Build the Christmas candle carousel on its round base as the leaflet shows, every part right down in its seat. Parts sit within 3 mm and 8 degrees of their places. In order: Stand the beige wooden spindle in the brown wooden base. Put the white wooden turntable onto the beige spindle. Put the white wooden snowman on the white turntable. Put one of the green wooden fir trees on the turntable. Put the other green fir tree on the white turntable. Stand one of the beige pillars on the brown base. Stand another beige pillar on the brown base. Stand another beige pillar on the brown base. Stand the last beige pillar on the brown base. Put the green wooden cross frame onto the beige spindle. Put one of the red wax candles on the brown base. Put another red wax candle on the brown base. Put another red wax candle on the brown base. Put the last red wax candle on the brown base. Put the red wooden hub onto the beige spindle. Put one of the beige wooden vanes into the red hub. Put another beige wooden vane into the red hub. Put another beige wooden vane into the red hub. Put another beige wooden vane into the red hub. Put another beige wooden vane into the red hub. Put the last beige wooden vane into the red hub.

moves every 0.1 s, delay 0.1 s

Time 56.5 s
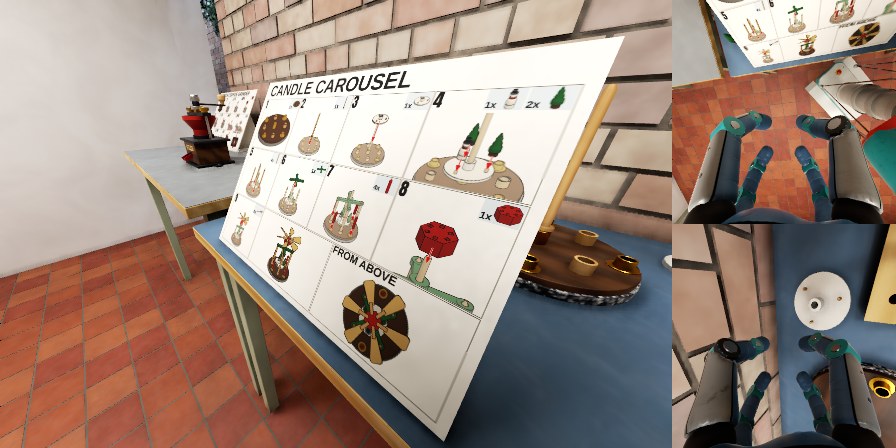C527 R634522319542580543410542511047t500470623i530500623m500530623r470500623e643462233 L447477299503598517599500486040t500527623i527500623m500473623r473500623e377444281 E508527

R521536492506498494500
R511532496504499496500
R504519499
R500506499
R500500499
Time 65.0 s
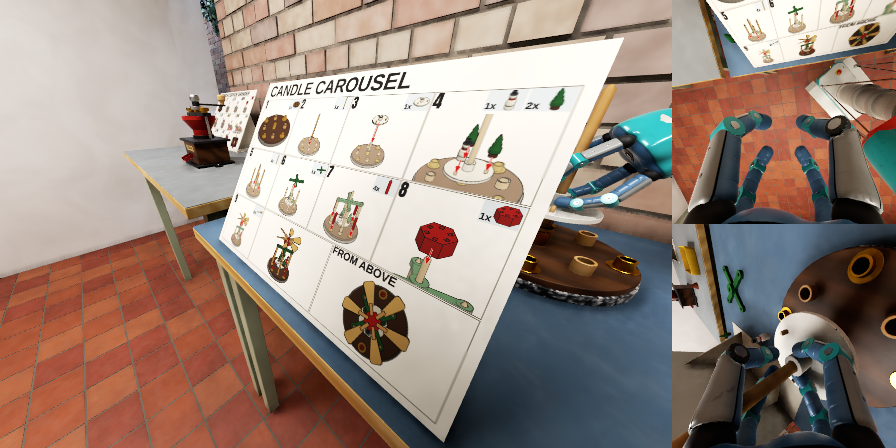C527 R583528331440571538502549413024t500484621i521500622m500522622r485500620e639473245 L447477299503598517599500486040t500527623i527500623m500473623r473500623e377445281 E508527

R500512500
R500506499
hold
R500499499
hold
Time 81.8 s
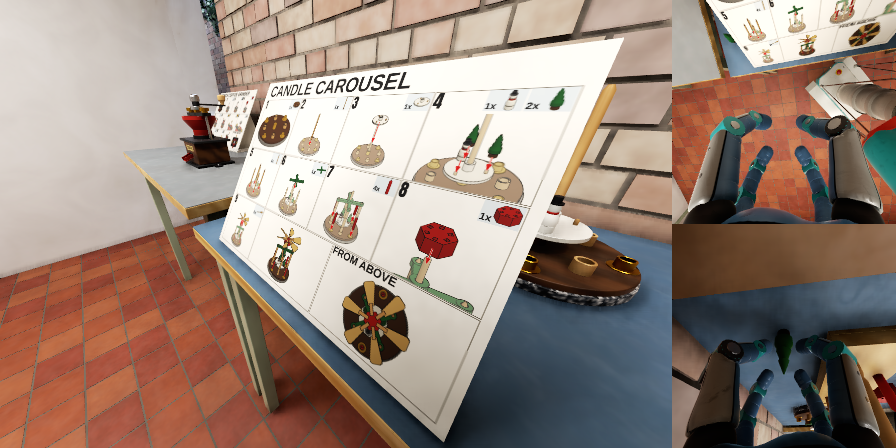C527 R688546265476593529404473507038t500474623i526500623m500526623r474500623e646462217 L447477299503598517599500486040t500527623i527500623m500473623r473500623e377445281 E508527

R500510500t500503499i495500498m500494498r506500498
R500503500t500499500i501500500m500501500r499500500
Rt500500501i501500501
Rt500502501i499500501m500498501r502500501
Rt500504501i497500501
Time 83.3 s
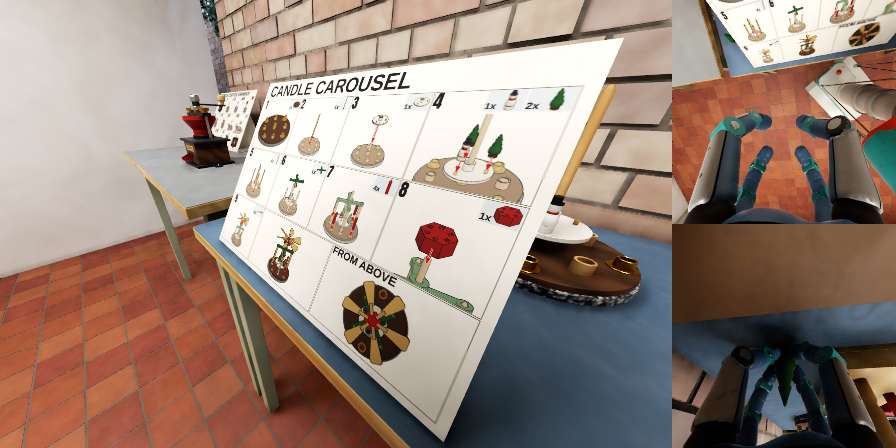C527 R688551265476593529404473507018t500485623i516500623m500517623r484500622e646465219 L447477299503598517599500486040t500527623i527500623m500473623r473500623e377445281 E508527

hold
Rm500484492
hold
R499497500
R497493502
R494488506
R484486515500497500500
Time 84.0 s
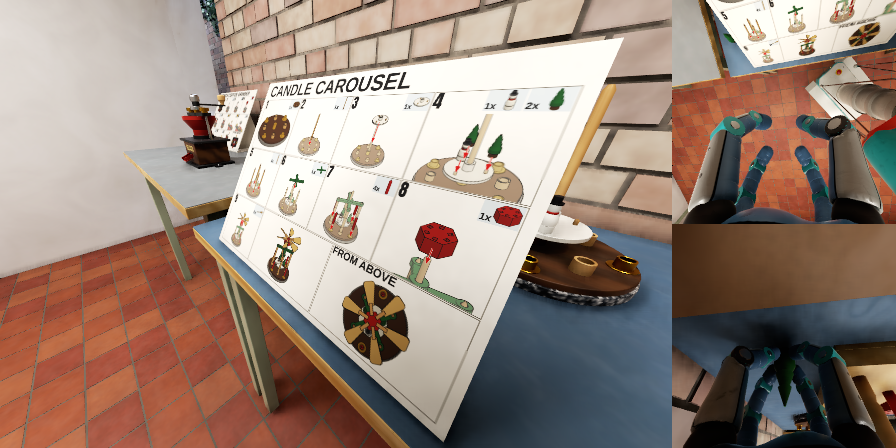C527 R687550266476593529404473507018t500485623i516500623m500517623r484500622e646464218 L447477299503598517599500486040t500527623i527500623m500473623r473500623e377445281 E508527

R474487524500495500500
R467488531500493500500
R464488533501491500500
R463488533501491500500
R463488532500491500500e496491513
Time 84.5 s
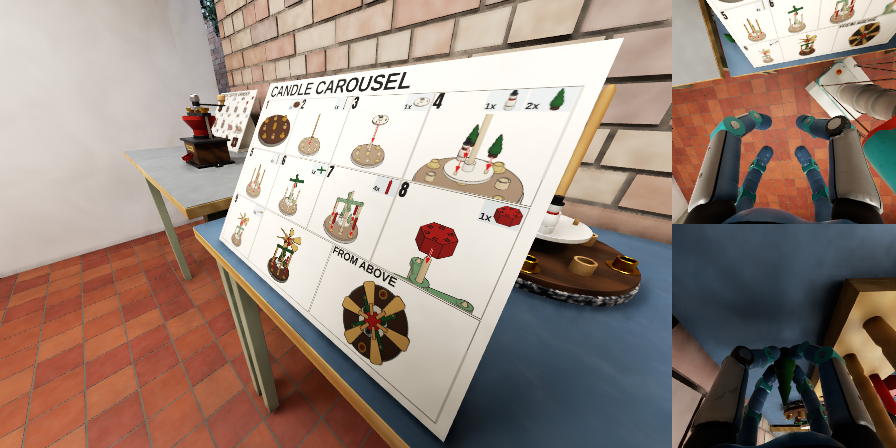C527 R673544279473593527404473497018t500485623i516500623m500517623r484500622e645458218 L447477299503598517599500486040t500527623i527500623m500473623r473500623e377445281 E508527

R462488532500490501500
R461488532500490501500
R460489529500490500500
R460488527500490500500
R459487527500491500500
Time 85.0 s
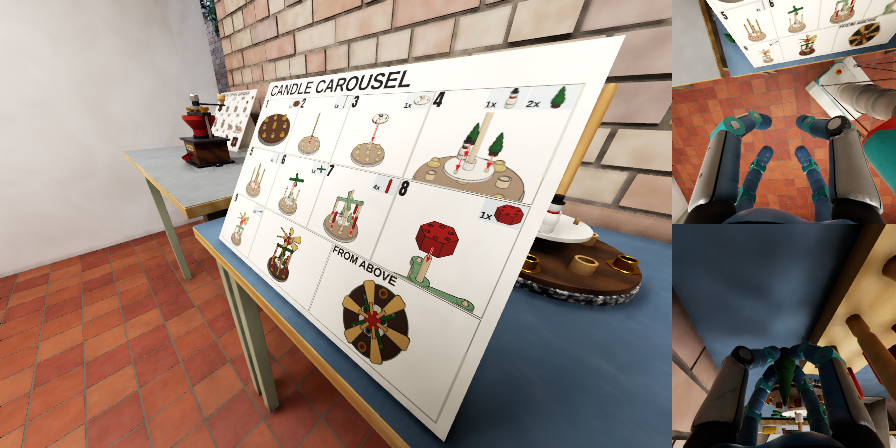C527 R651538297469593522406473479018t500485623i516500623m500517623r484500622e643454226 L447477299503598517599500486040t500527623i527500623m500473623r473500623e377444281 E508527

R458487526500492500500
R457488524500494500500
R456488522500496500500
R455487521e490490519
R455488520e489490520
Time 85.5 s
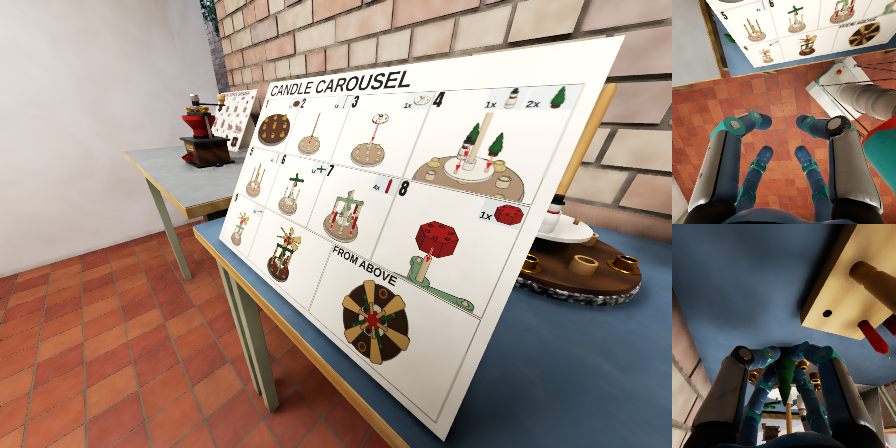C527 R628532311466593517410473467018t500485623i516500623m500517623r484500622e639451236 L447477299503598517599500486040t500527623i527500623m500473623r473500623e377444281 E508527

R455490520r514500493e487491523
R455492521
R456494522
R460497520
R471501515
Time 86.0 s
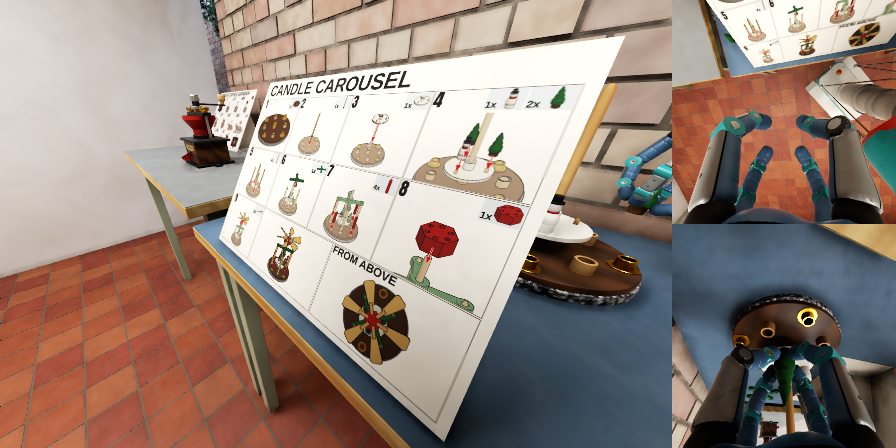C527 R603527323466593517410473467018t500485623i516500623m500517623r484500622e631447249 L447477299503598517599500486040t500527623i527500623m500473623r473500623e377444281 E508527

R483505509501500501500
R493505503
hold
R500500499
hold
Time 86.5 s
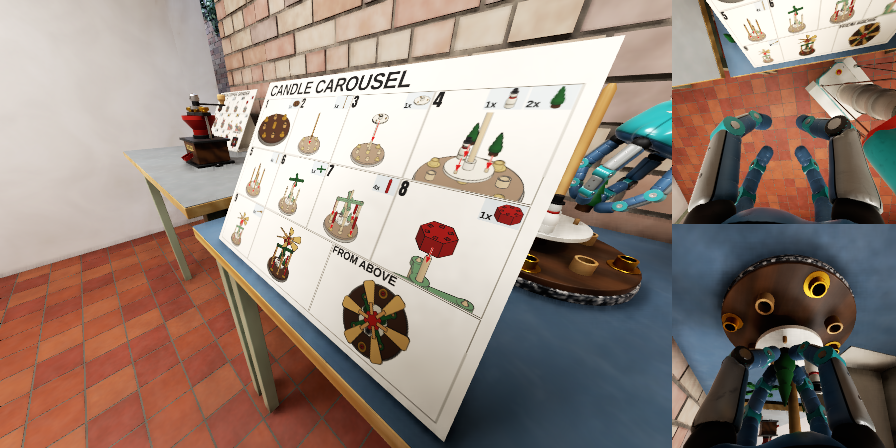C527 R594529328466592517410473466018t500485623i516500623m500517623r484500622e628447255 L447477299503598517599500486040t500527623i527500623m500473623r473500623e377444281 E508527

hold
hold
R499498500499500497500
R499498500498500495500
R499498500497500494500
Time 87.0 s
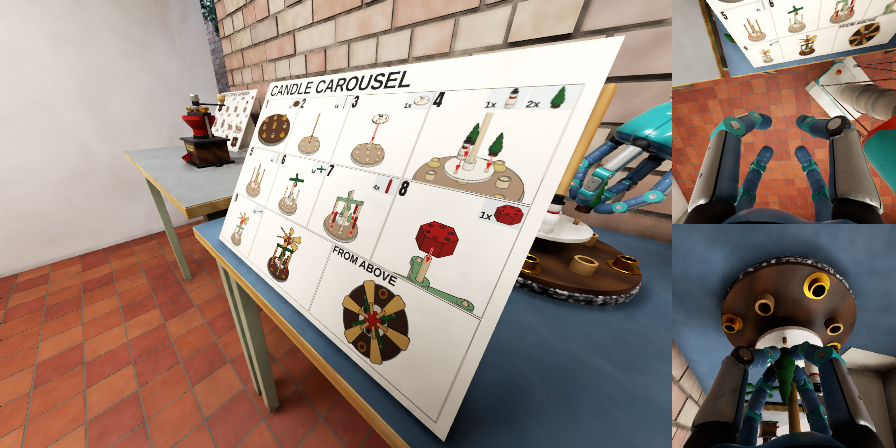C527 R594529328467593517409474466018t500485623i516500623m500517623r484500622e627447256 L447477299503598517599500486040t500527623i527500623m500473623r473500623e377444281 E508527

R499498499497500494500
hold
hold
R500499499500500499500
hold
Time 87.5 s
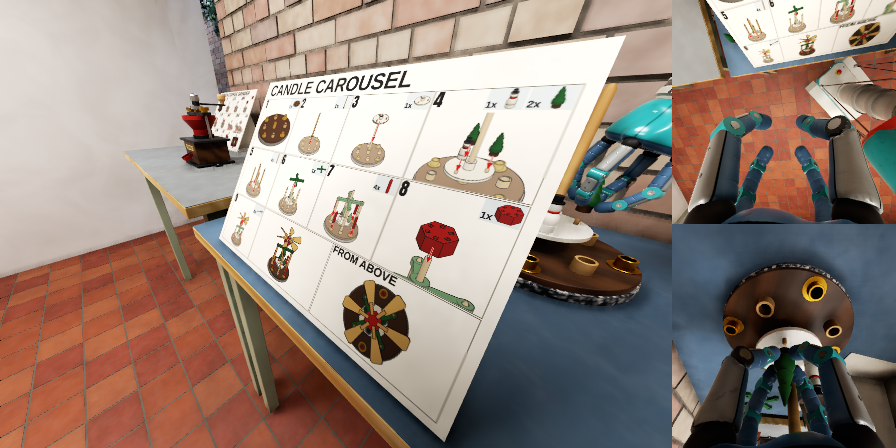C527 R594529327474596513408480467018t500485623i516500623m500517623r484500622e624445258 L447477299503598517599500486040t500527623i527500623m500473623r473500623e377444281 E508527

hold
hold
hold
R500501500
R500503500
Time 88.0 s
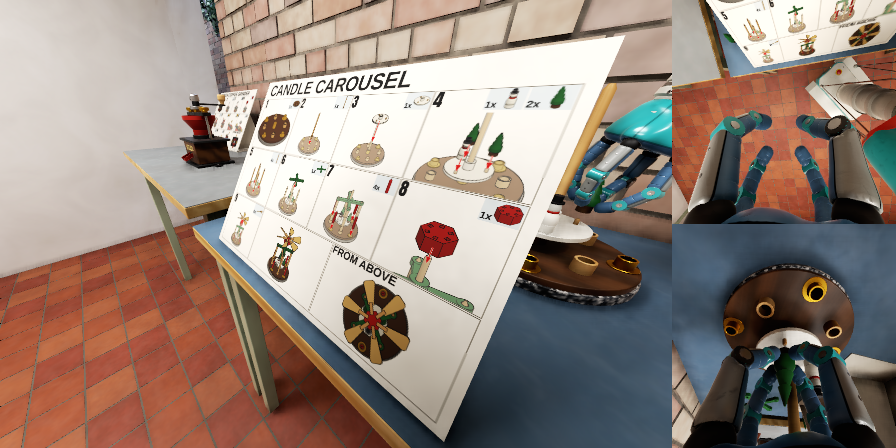C527 R594529327475596513408480467018t500485623i516500623m500517623r484500622e624445259 L447477299503598517599500486040t500527623i527500623m500473623r473500623e377444281 E508527

R500504499499500500500
R500504499
R499504499
R499504499
R500504499
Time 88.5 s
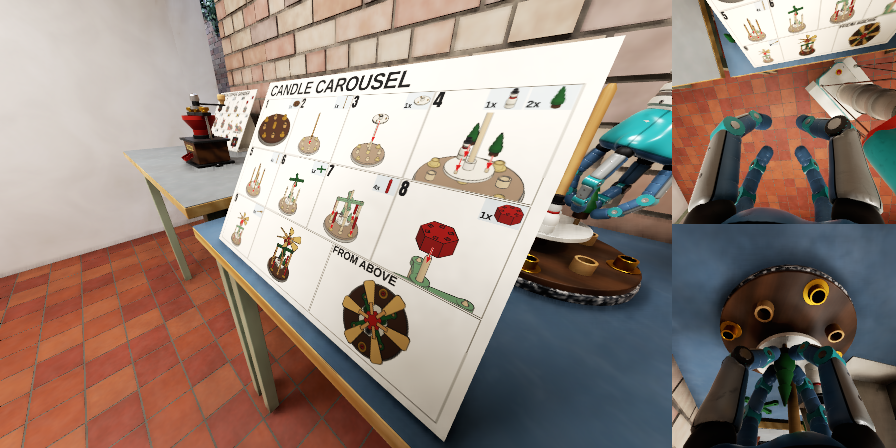C527 R594532328475596512408480467018t500485623i516500623m500517623r484500622e624446260 L447477299503598517599500486040t500527623i527500623m500473623r473500623e377444281 E508527

R500504499501501500500
R500504499
R500503499
hold
hold
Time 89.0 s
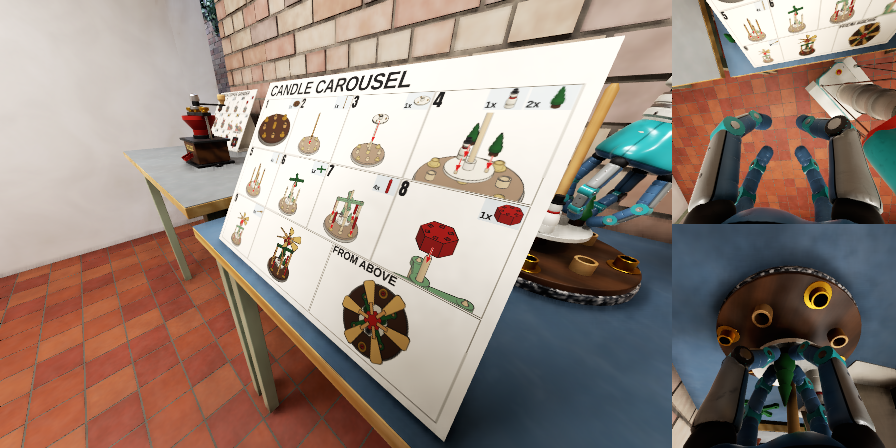C527 R594535328475596513407480468018t500485623i516500623m500517623r484500622e624447260 L447477299503598517599500486040t500527623i527500623m500473623r473500623e377444281 E508527

hold
hold
hold
hold
hold
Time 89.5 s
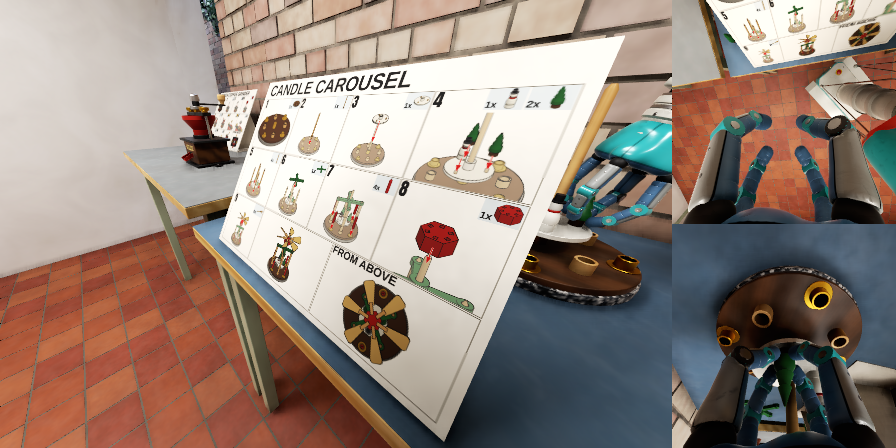C527 R594535328475596513407480468018t500485623i516500623m500517623r484500622e624447260 L447477299503598517599500486040t500527623i527500623m500473623r473500623e377444281 E508527

hold
Rt500510495i486500493m501486493r512500495
Rt500504498i494500497m500494497r505500498
Rt500499500i501500500m500501500r499500500
Rt500498500i502500500m500502500r498500500
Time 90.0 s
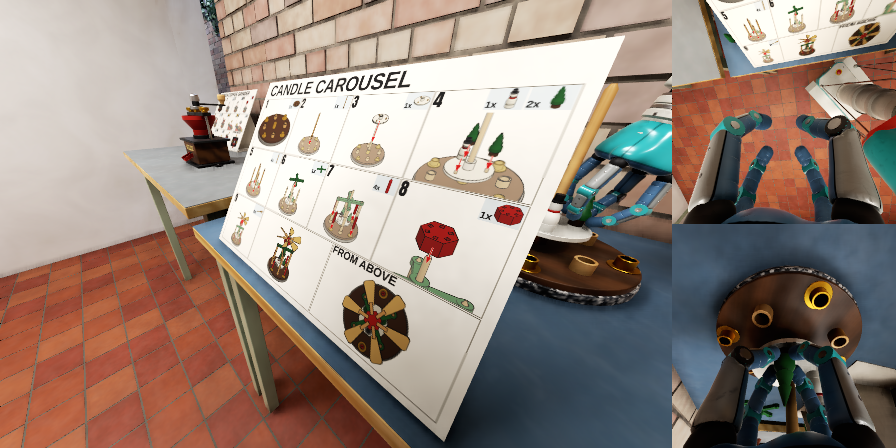C527 R594535328475596513407480468019t500485623i516500623m500517623r484500623e624447260 L447477299503598517599500486040t500527623i527500623m500473623r473500623e377444281 E508527

Rt500497500i503500500m500503500r497500500
Rt500496500i504500500m500504500r496500500
Rt500494500i505500500m500505500r495500500
Rm500503500
hold
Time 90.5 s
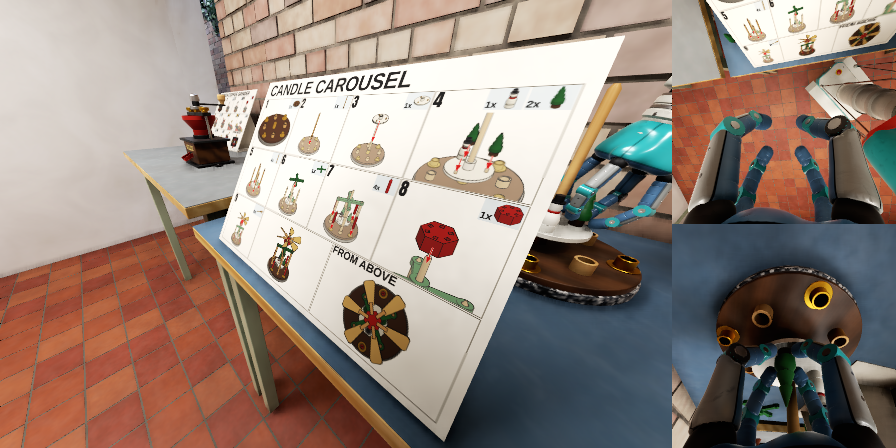C527 R594535328475596513407480468029t500479623i521500623m500521623r480500623e624447260 L447477299503598517599500486040t500527623i527500623m500473623r473500623e377444281 E508527

hold
hold
hold
R500486499 L495502510500496499500i499500500m500501500r501500500
R500473498 L490507523499491497500
R500465493 L485511533498485494500
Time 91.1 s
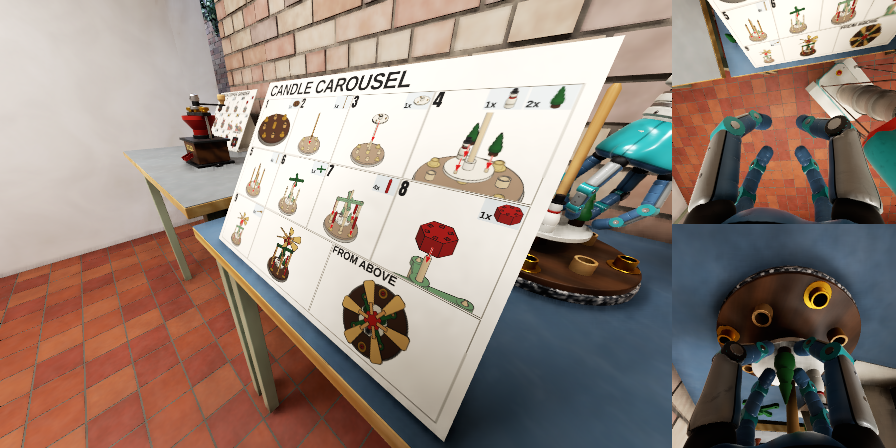C527 R594533327475596513407480468033t500477623i523500623m500523623r477500623e624446260 L446478301503598517599499488040t500527623i527500623m500473623r473500623e376445280 E508527

R500463485t500497500i504500500m500504500r496500500 L483514539497481493500
R501461473 L483516542497477492500
R500461464i503500500 L485518542497475491500
R497463458500498500500 L487520541497474491500
R494465457501495500500 L490523541497473491500
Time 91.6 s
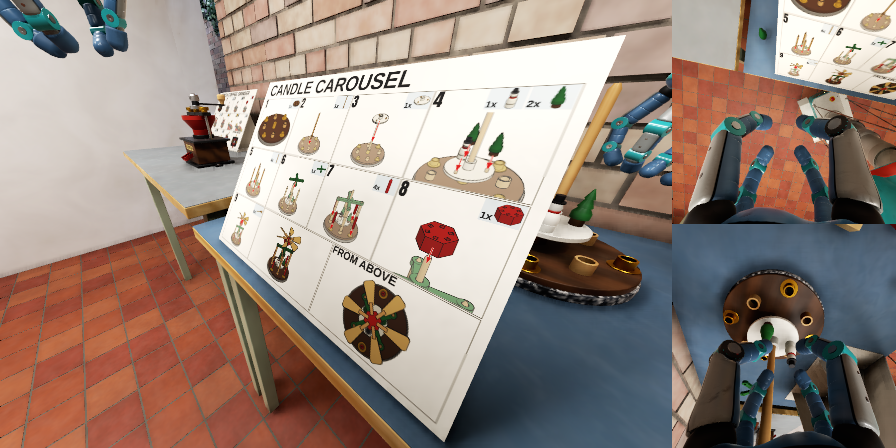C527 R594513317475596514407480468039t500474623i526500623m500526623r474500623e629436245 L438486322511598514595486526039t500527623i526500623m500474623r474500623e372452279 E508527

R490467457504489501500 L494525540497472491500
R486468457506483502500 L497526538497472490500
R486467457508479502500 L501528536497472490500e507513511
R487465458509478502500 L505530536497472491500
R489465458508479502500 L509532534497473491500
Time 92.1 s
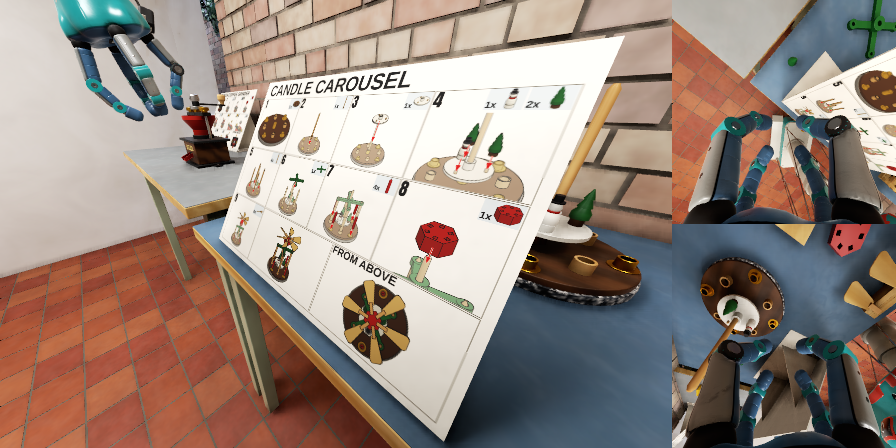C527 R588495293470594516418483445040t500474623i527500623m500527623r473500623e637436221 L435501344521597515565475572039t500527623i526500623m500474623r474500623e375460285 E508527

R490465459507480502500 L514533532497474491500
R491468464505486502500 L519533529498476492500
R492474471502492501500 L523533526498478493500
R495485484 L526534523499483494500
R498494495 L526534519499488495500
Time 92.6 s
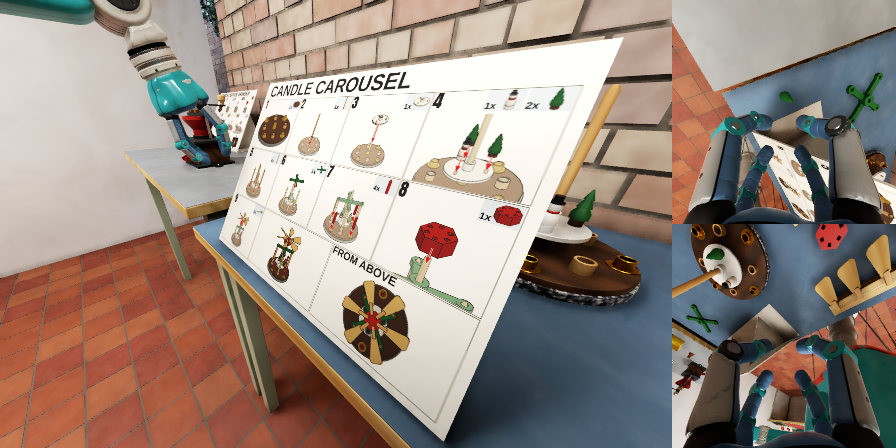C527 R582479273462591518439490422040t500474623i527500623m500527623r473500623e641444204 L443520362528594521520473594039t500527623i526500623m500474623r474500623e384471294 E508527

R500497499500500501500 L521532513500493497500
R500498499 L514526508
L507515503
L502505500
L500500499500500500500
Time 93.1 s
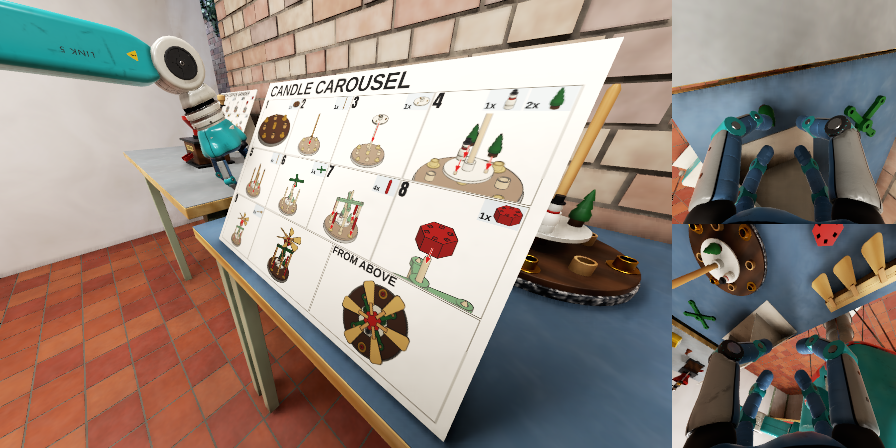C527 R582477271462591517439489421040t500474623i527500623m500527623r473500623e641444203 L453536369530593523507473596039t500527623i526500623m500474623r474500623e393480300 E508527

hold
hold
hold
L497503499
L495510499500499501500
L496519499
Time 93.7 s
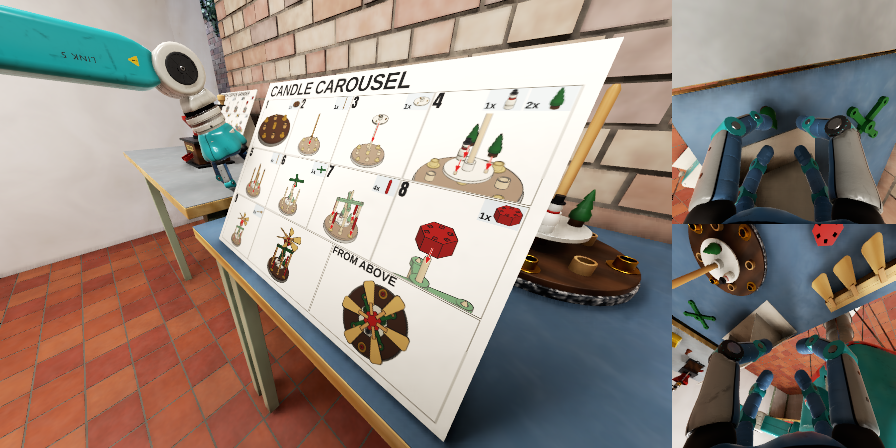C527 R582477272462591517439489421040t500474623i527500623m500527623r473500623e641444203 L452538369529593523507473596039t500527623i526500623m500474623r474500623e393481299 E508527

L499525500t500497500i497500500m500503500r503500500
L500526500t500497499i495500499m500505499r505500499
L500522499t500497500i498500500m500502500r502500500
L500512499t500496499i495500498m500505498r505500498
Lt500499500i500500501m500500501r500500501
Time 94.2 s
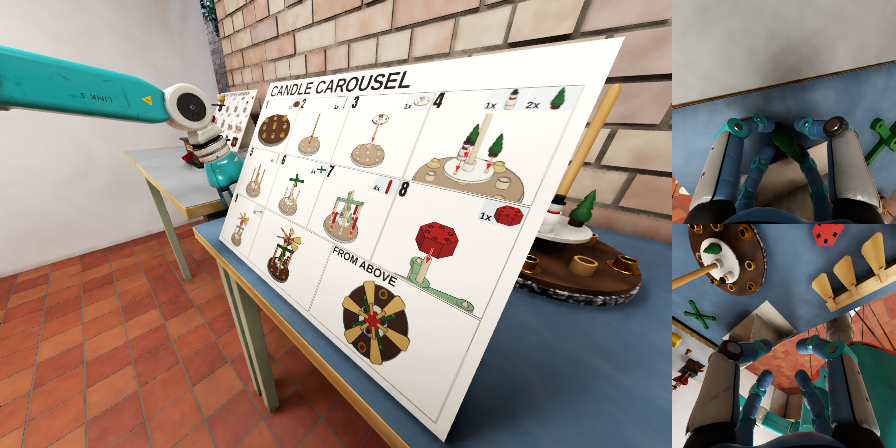C527 R582477272462591517439489421040t500474623i527500623m500527623r473500623e641444203 L451551369528593523506474596033t500524623i523500623m500477623r477500623e395487299 E508527

hold
Lt500498501i498500501m500502501r502500501
Lt500497501i495500500m500505500r505500500
Lt500496501i494500500m500506500r506500500
Lt500495500i494500500m500506500r506500500
Lt500494500i494500500m500506500r506500500
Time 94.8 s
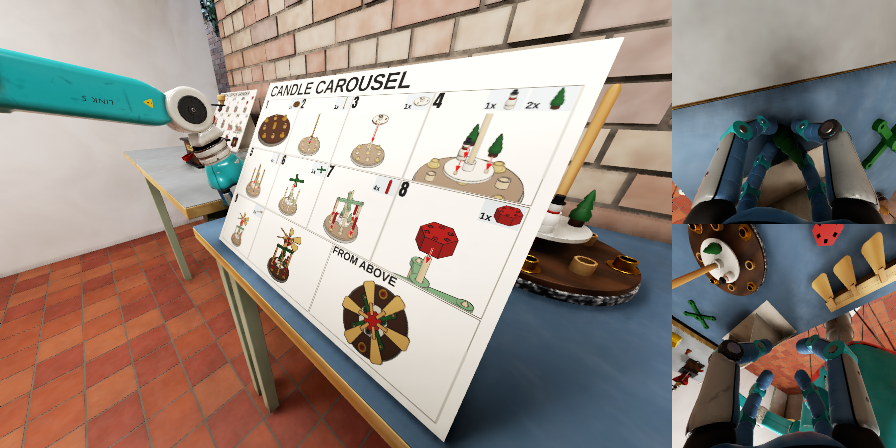C527 R582477272462591517439489421040t500474623i527500623m500527623r473500623e641444203 L451551369528593524506474596024t500519624i518500624m500482623r482500624e395487299 E508527

L500499499i499500499m500501499r501500499
Lt500495497i492500496m500507496r508500496
Lt500491495i486500493m500514493r514500493
Lt500488493i482500490m500518490r518500490
Lt500489494m500517491
Li483500491r517500491
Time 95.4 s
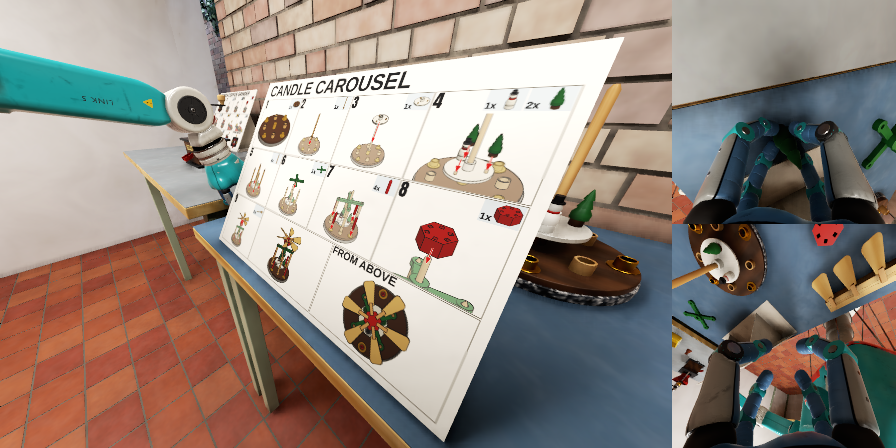C527 R582477272462591517439489421040t500474623i527500623m500527623r473500623e641444203 L451551369528593524506474596018t500516623i516500623m500484623r484500623e395487299 E508527

hold
hold
L498491499
L495483497
L487475492
L479470487
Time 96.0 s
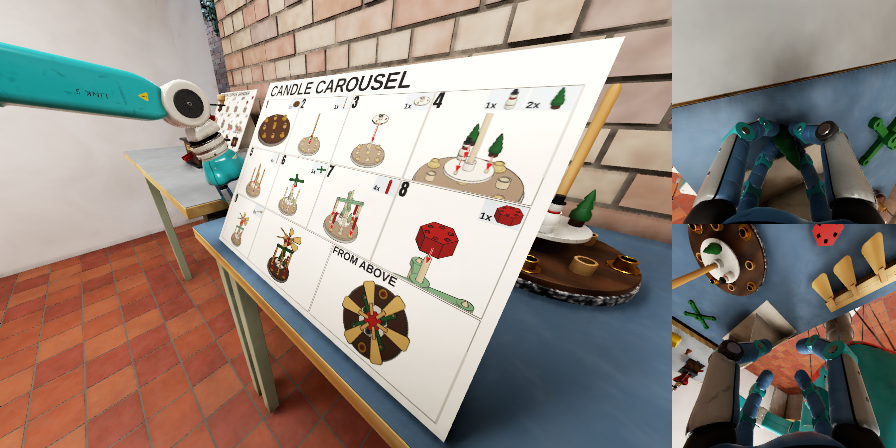C527 R582477272462591517439489421040t500474623i527500623m500527623r473500623e641444203 L450548368529593524506474596018t500516623i516500623m500484623r484500623e393486299 E508527

L475465483
L475463481
L477463480
L478462478
L478462478
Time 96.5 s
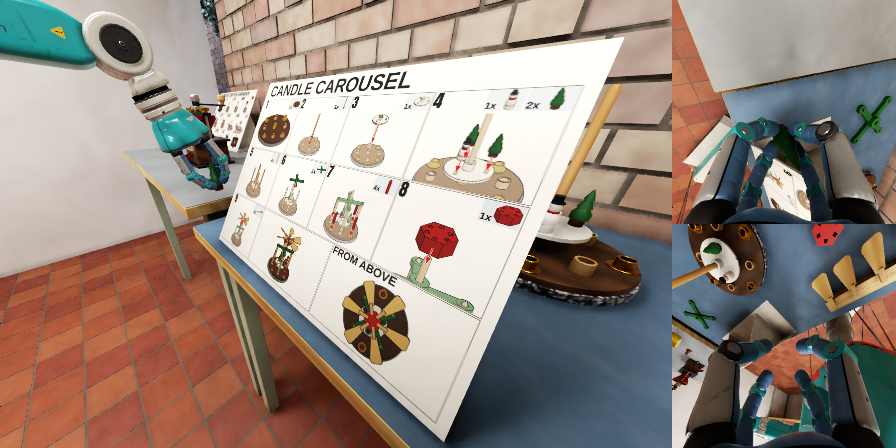C527 R582477272462591517439489421040t500474623i527500623m500527623r473500623e641444203 L438530360528593524506473596018t500516623i516500623m500484623r484500623e379475290 E508527

L478463479e481477478
L480469482e484478479
L483475487e488485483
L490486493
L496494497
